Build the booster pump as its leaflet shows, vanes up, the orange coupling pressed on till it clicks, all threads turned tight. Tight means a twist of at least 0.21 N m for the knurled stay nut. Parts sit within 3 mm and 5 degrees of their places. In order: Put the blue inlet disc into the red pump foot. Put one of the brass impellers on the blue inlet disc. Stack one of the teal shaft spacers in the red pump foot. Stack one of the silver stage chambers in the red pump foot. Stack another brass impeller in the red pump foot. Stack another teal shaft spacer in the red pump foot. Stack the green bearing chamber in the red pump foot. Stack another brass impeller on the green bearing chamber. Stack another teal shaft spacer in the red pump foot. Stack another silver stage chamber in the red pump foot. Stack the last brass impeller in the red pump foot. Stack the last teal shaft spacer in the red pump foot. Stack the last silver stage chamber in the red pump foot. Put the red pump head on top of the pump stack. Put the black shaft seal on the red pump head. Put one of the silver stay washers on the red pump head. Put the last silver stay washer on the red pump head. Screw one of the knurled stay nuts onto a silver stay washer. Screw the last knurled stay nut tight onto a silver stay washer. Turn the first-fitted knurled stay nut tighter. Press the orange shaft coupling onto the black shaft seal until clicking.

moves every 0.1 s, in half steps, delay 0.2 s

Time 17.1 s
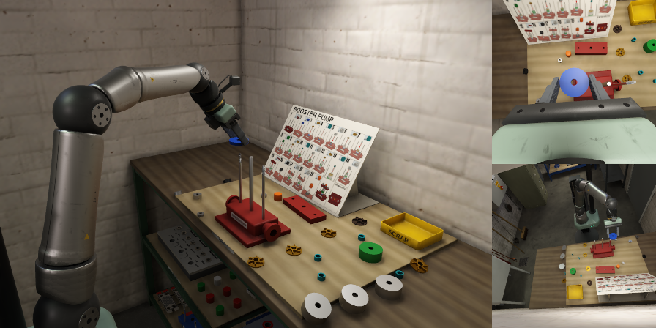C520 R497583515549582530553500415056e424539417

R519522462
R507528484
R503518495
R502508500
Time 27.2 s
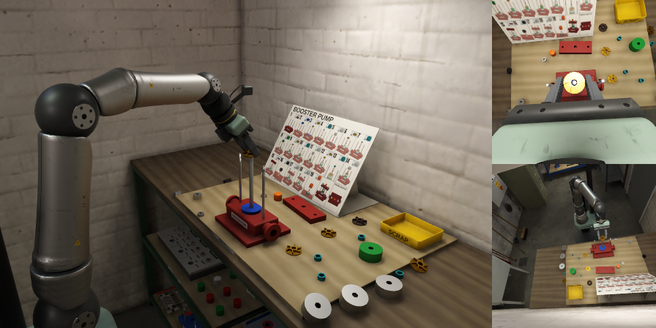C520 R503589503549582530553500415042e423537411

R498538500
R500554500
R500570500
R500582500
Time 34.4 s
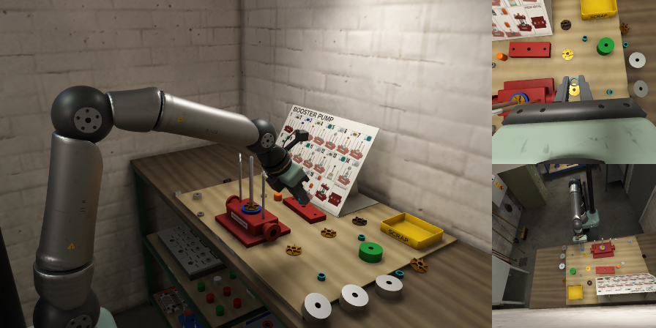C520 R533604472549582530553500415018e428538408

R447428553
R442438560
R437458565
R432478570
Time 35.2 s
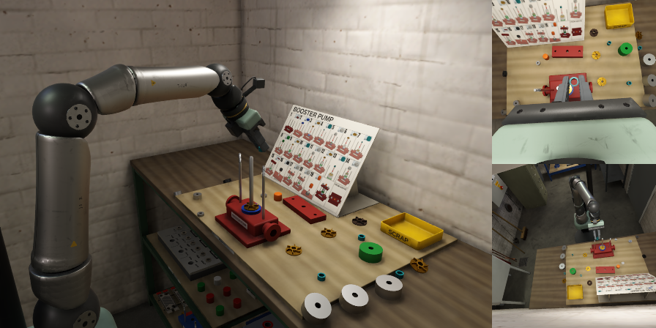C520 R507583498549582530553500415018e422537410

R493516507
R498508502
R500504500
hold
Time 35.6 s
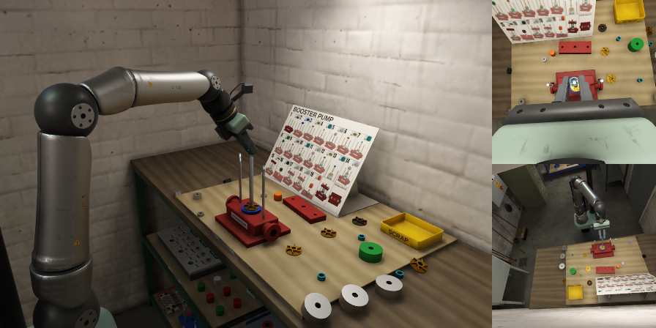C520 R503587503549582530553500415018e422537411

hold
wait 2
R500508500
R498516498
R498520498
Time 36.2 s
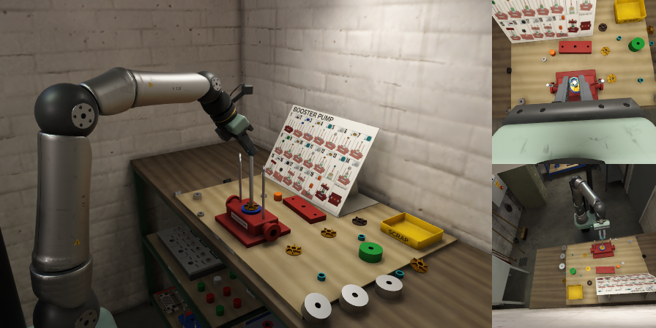C520 R503588503549582530553500415018e422537411

R500522500
R500536500
R500548500
R500564500
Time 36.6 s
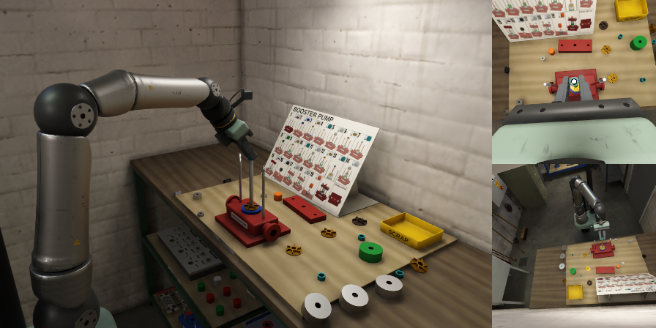C520 R503593503549582530553500415018e422537411

R500580500
R500586500
R498584500
R500576500
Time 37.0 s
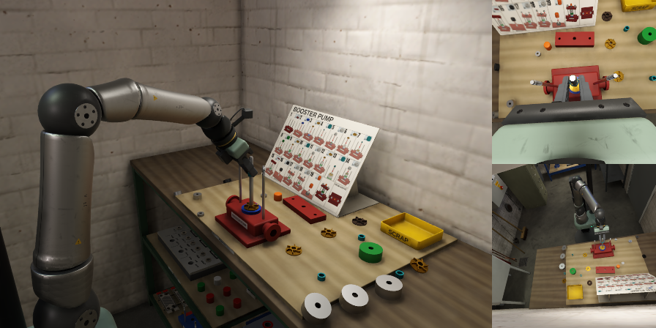C520 R503608503549582530553500415018e424538414

R500564500
R500544500
R500524500
R500512498
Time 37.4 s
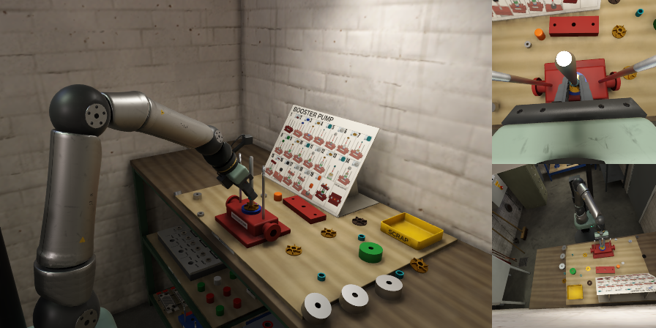C520 R503624503549582530553500415018e426539418

hold
R500500500
hold
hold
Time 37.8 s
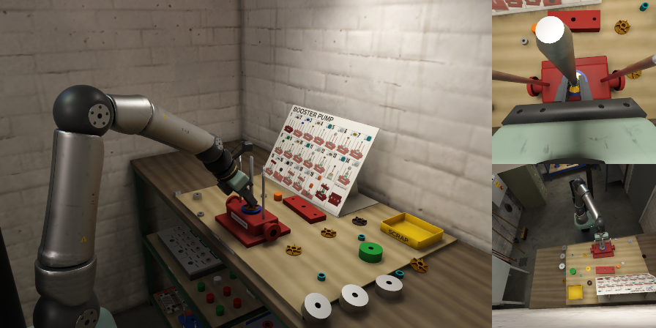C520 R503626502549582530553500415018e426539418

hold
R500500500500500500513
hold
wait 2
R495494497
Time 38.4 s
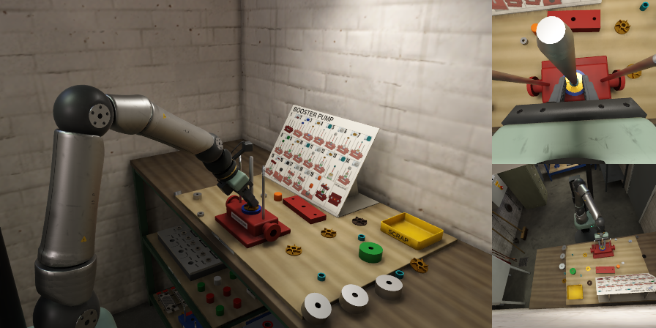C520 R503626502549582530553500415031e426539418

R488480492
R484466483
R484458469
R498464445500500500540
R524482424500500500540
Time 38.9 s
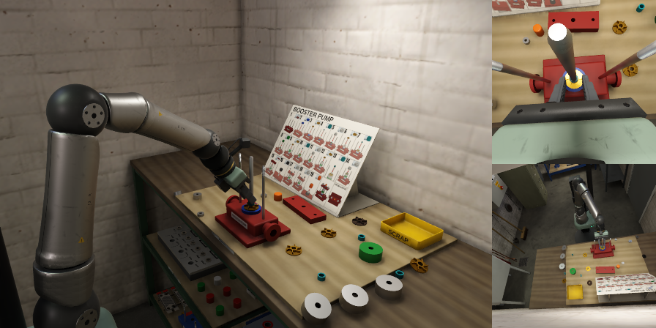C520 R500621500549582530553500415031e423538412

R544496410500500502534
R551502407
R555506406502500502500
R556508410
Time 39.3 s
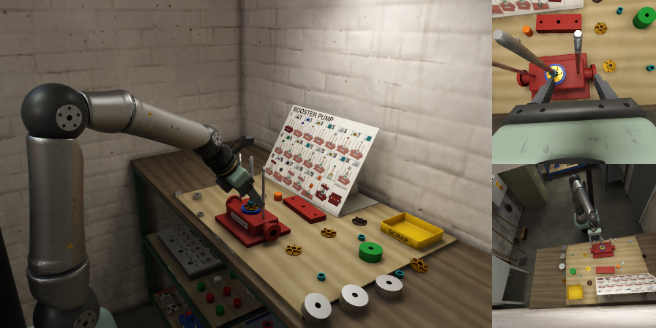C520 R506617482548582531553501415076e419536402

R560510411502500502500
R563514415505500503500
R565518416505500505500
R566518418505500505500
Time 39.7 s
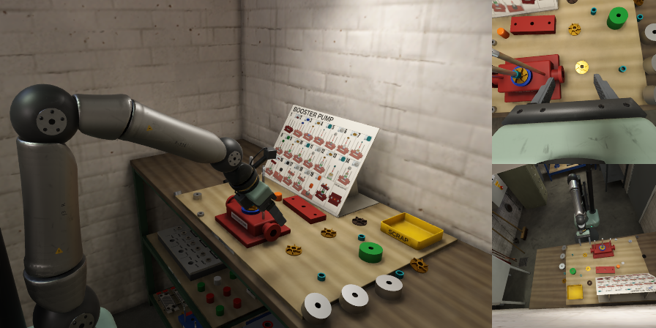C520 R519619462547582533553504415076e420536400

R568520422507500505500
R569524426509500504500
R571526425509500504500
R573524425509500506500
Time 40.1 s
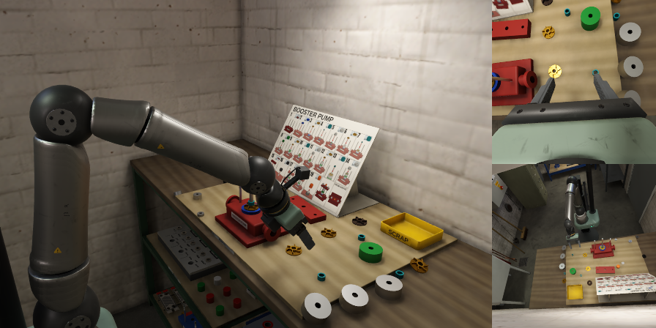C520 R534623444544582537552510415076e430538404

R572524429509500506500e577526520
R568524432509500504500
R554520445509500502500
R539514460507500503500
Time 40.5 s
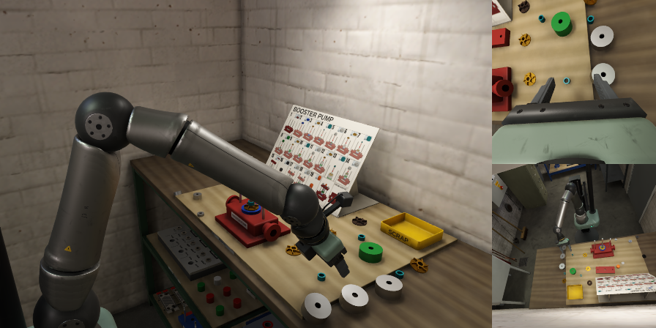C520 R550629427540581543552519416076e447543407

R521508480
hold
R500500500
hold
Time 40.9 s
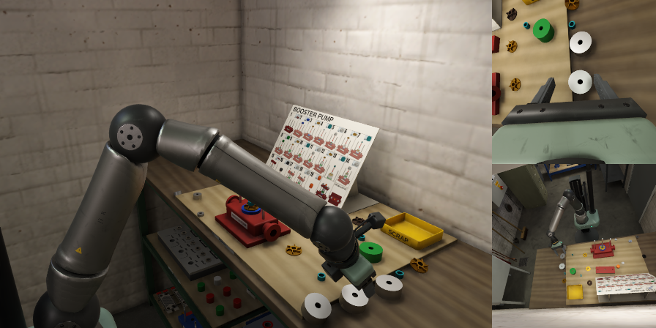C520 R557632420538580546551523417076e454546407

hold
hold
R500512500
R500528500
R500544500
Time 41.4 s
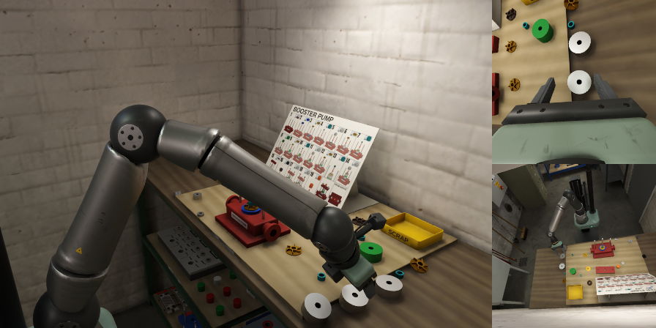C520 R557633420539580546551523417076e454546407

R500550502502502500500
R500542500
R500528498
R500514500
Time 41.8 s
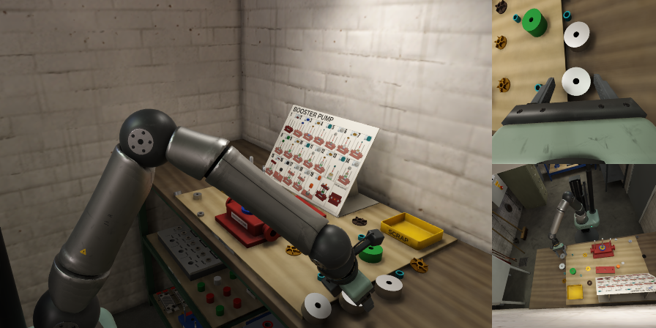C520 R557642420539579546551524417076e459548407

hold
hold
R500498500500500500476
hold
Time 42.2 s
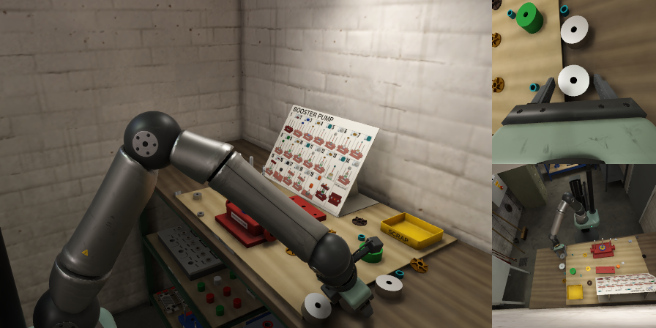C520 R557644420539579546551524417076e459549407

R500500500
hold
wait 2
R500486500
R499468504
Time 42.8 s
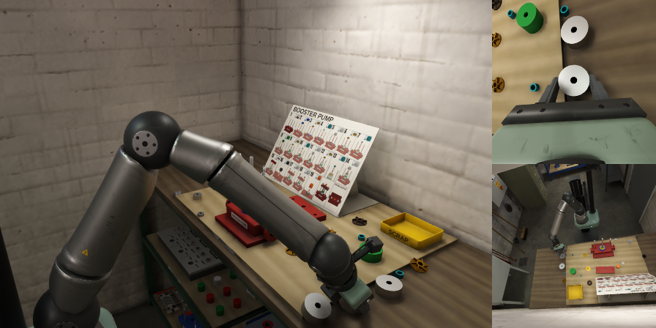C520 R557644420539579546551523417057e459549407

R490444514498500498500
R483428526
R470424543498500498500
R462432558496498499500
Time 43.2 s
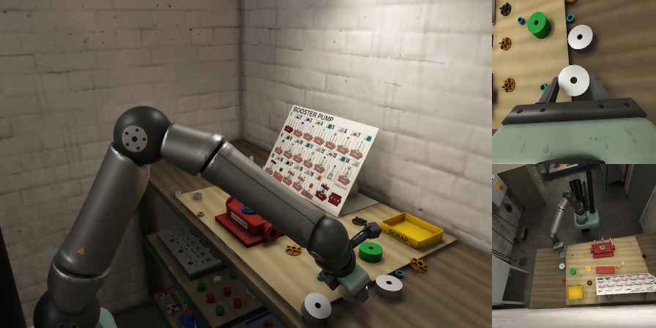C520 R555633423540580546551522417057e452545407

R456434568495498497500
R456436568495500497500
R454436568495500497500
R454438568495500497500
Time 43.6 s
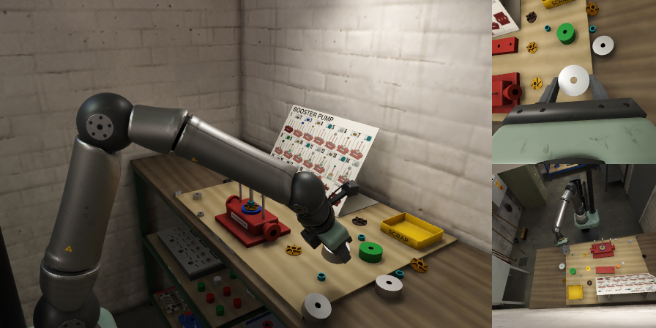C520 R546618437541581543551518416057e437540406

R454436566495500497500
R456436568
R456436568498500498500
R454438568495500497500
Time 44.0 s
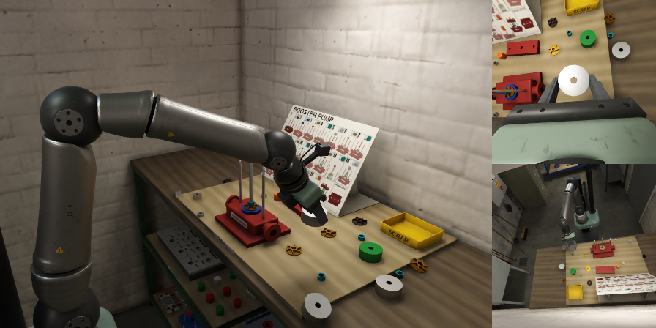C520 R536604452543581540552514416057e426537403

R452440570495500497500
R453446572495500497500
R451450575495500497500
R448456577495500497500
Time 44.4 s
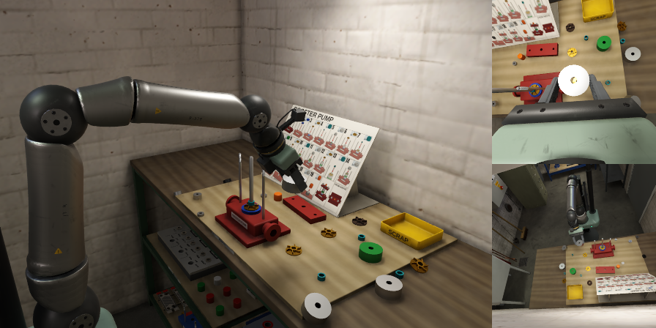C520 R526591468545582537552510415057e421536401

R446462580495500497500
R447468582495500497500
R447478582495500497500
R446486580495500497500
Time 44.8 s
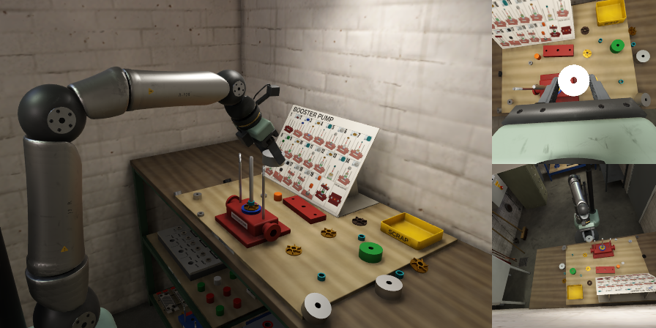C520 R514582485547582533552505415057e421537404

R454498568497498496500
R464508554497498496500
R478520533
R492526512
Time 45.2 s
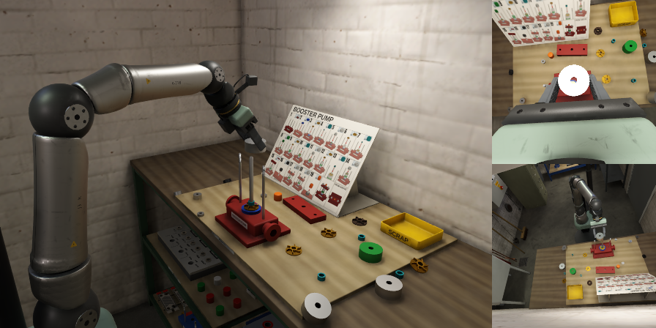C520 R504581501549582531553501415057e422537410

R500518500
R500508500
hold
hold
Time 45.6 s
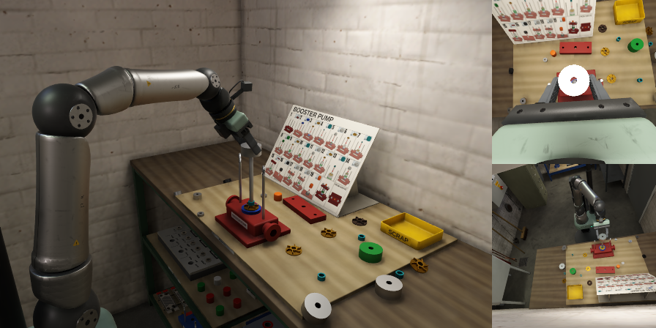C520 R503585502549582531553500415057e422537410

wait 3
R500508500
R500516498500502500500
R498520498
R498522500
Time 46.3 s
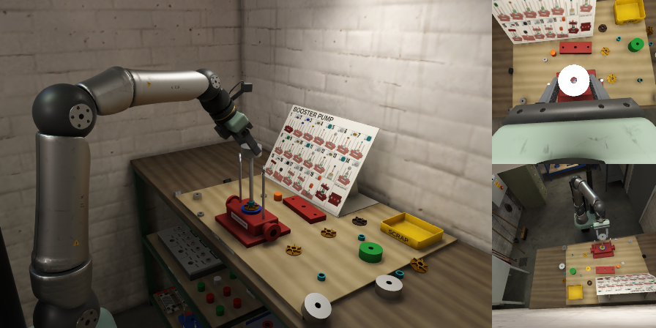C520 R503587502549582531552500415057e422537410

R500522500
R500524500
R500526500
R500534500
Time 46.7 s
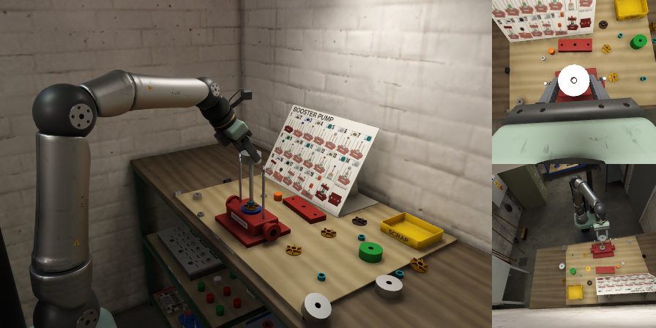C520 R503592502549582530552501415057e422537411

R500552500
R500574500
R500586500
R500588498
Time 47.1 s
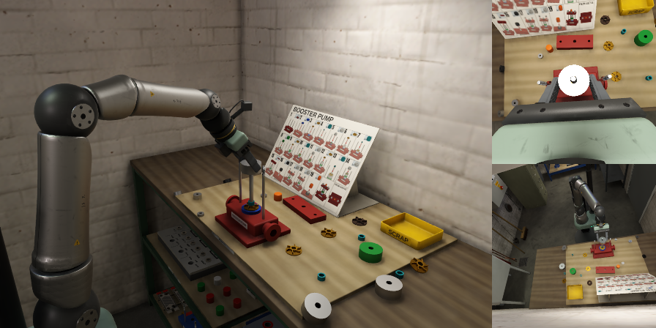C520 R503602502549582530552501414057e423538412

R500582498
R498570500e505506527
R498550500
R498528500
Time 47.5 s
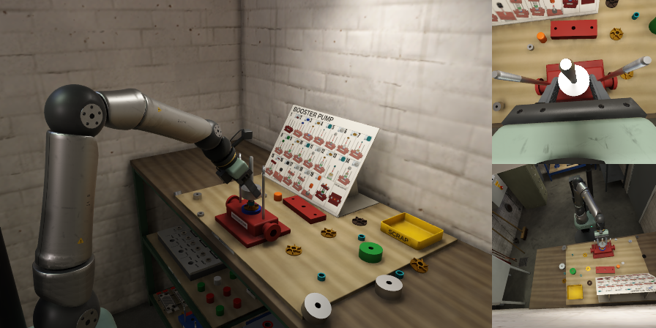C520 R503621502549582530552500414057e425539418

R500510498
R500502500
hold
hold
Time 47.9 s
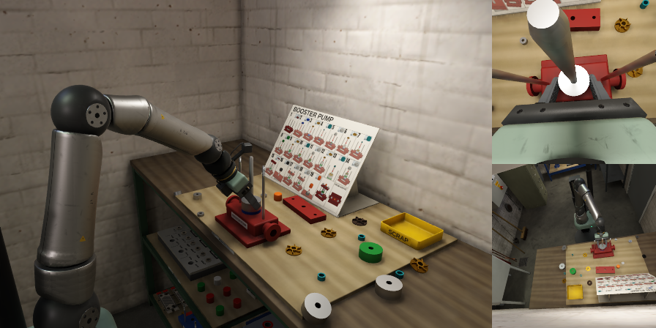C520 R503627502549582530552500415057e425539419

R500500500500500500513
hold
hold
hold
R498494498
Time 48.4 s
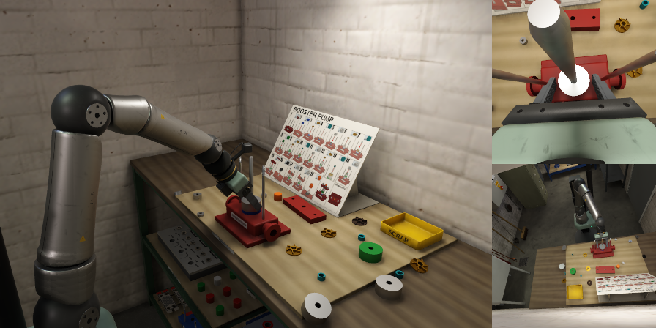C520 R503627502549582530552500414070e425539419

R491484494
R483470485500498500500
R479454474
R490448457500494500492
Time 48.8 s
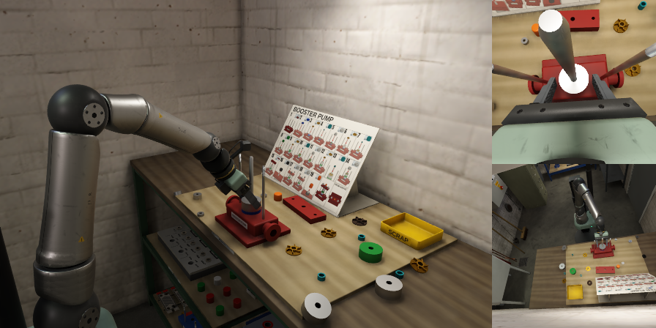C520 R501623501549582530552500415070e423538416

R513452440500488500500
R535464428498484500500
R546476424498484500500
R557494428500484500500
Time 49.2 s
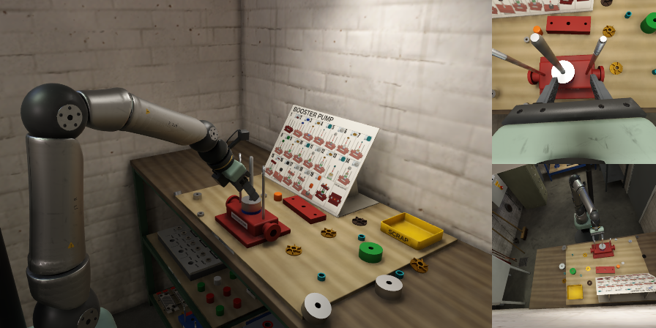C520 R503613488546582534559500419062e419536403

R565514435500484500500
R569536448500488500500
R568554462500492500500
R564564475498494498500
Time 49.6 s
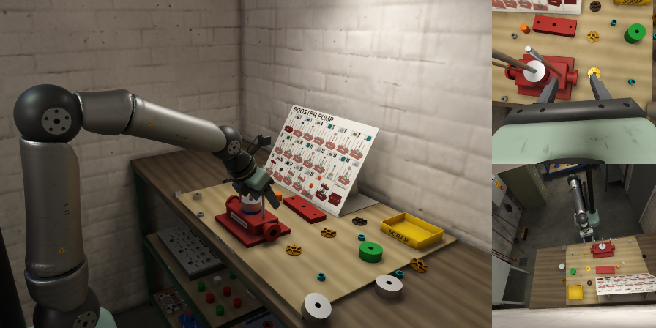C520 R516615474542582539568501426062e421536403

R559566487
R546558493500498500500
R528540499
R514520499
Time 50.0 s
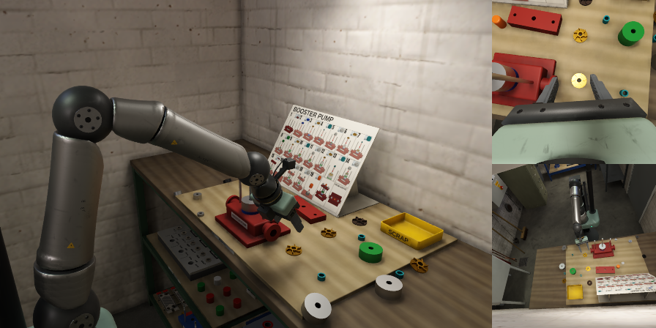C520 R529630470541582540570500428062e432539412

R504508501
hold
hold
hold
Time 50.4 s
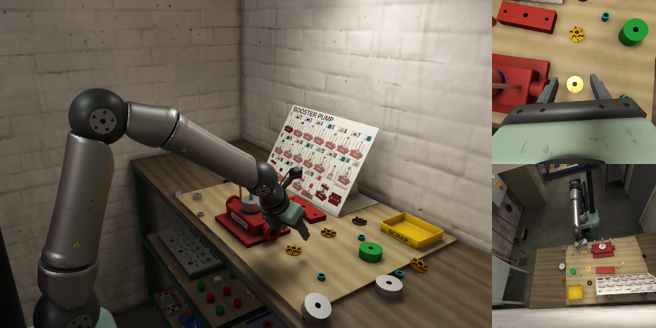C520 R531632470541582540570500428062e435540414

hold
R500512500
R500528500
R500542500
R498548500
R500542500
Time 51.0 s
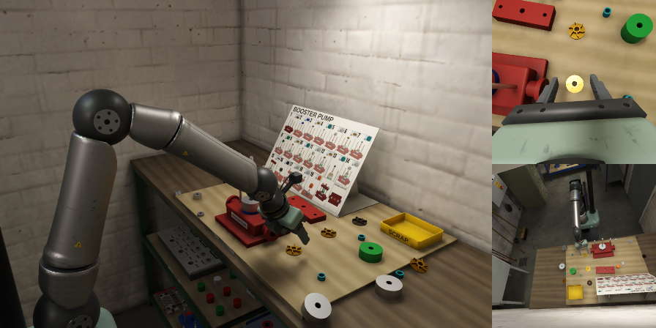C520 R531638470541582540570500428062e437541415

R500528500
R500514500
hold
hold
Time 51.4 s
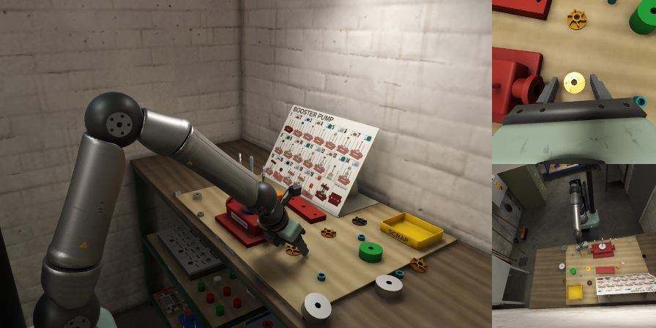C520 R531645470541582540570500428062e441542416

R498500500500500500478
hold
hold
hold
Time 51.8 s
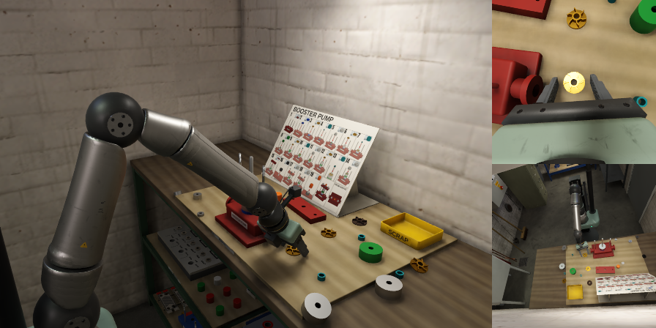C520 R531645470541582540570500428042e441542416

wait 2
R500486500
R500470502
R498446502
R497424505
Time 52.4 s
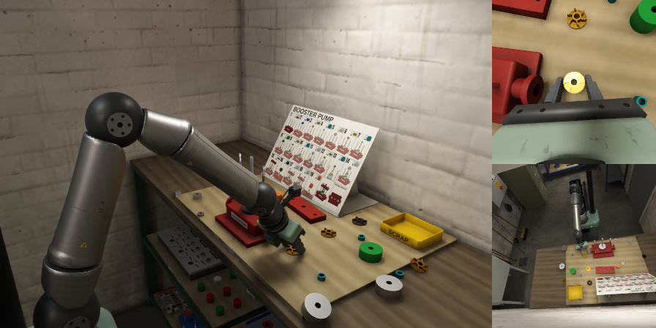C520 R531642470541582540570500428042e439542416

R491408508
R490404512
R489404514
R487404517
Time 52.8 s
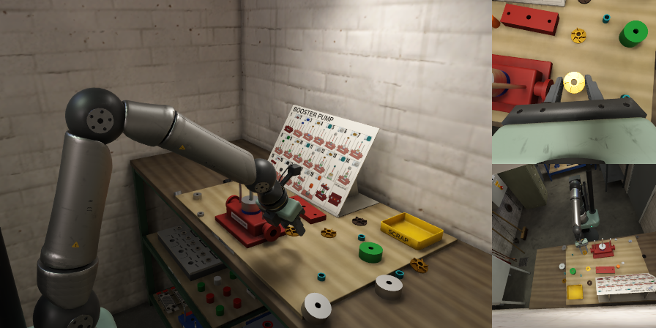C520 R529625472541582540570500428042e431539411

R483404520
R482404522500502500500
R477408529500504500500
R470414536500506500500
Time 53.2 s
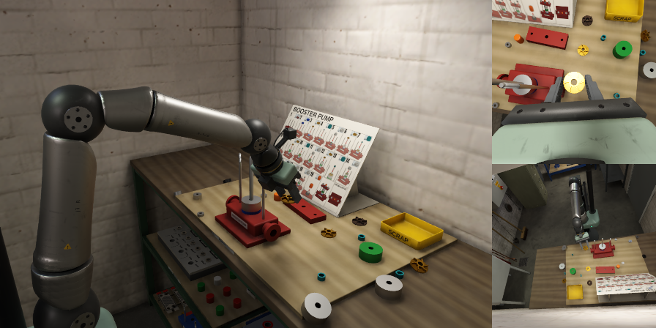C520 R526603475541582540570500428042e425537407

R462424546500508500500
R454440556500512500500
R445466566500514500500
R442488568502516500500
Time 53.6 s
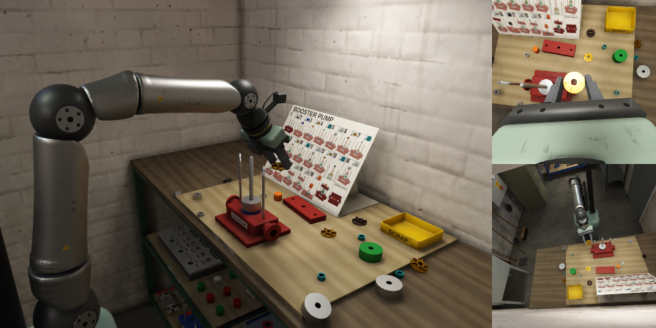C520 R519585484543582537565500424042e422537406

R445504566502518498500
R452514556500516500500
R466522537500510500500
R485524517
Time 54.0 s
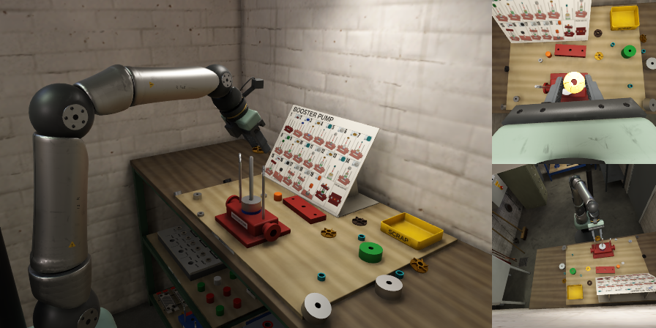C520 R507583499548582532555500417042e422537410

R493516507
hold
R500502500
hold
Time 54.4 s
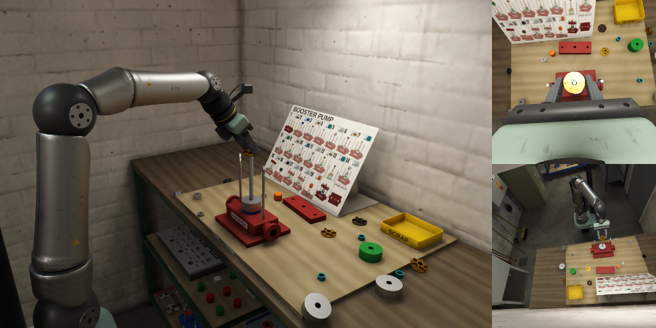C520 R503587503549582530553500415042e421537411

hold
hold
hold
R500508498
R502518498
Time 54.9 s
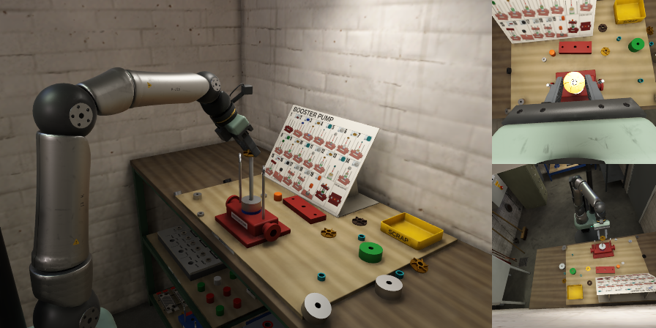C520 R503587503549582530553500415042e421537412

R502522500
R500526500
R500544500
R500562500
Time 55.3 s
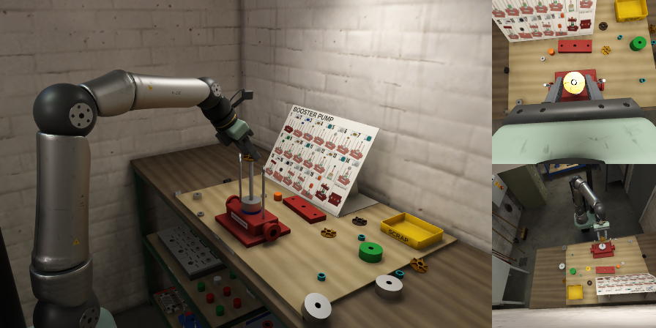C520 R503592502549582530553500415042e422538412

R500580500
R500590500e500504522
R498588500
R498576500
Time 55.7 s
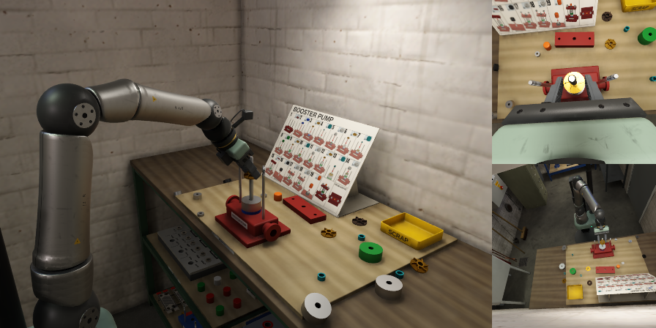C520 R503609503549582530553500415042e422538415

R500552498
R500530500
R500512500
hold
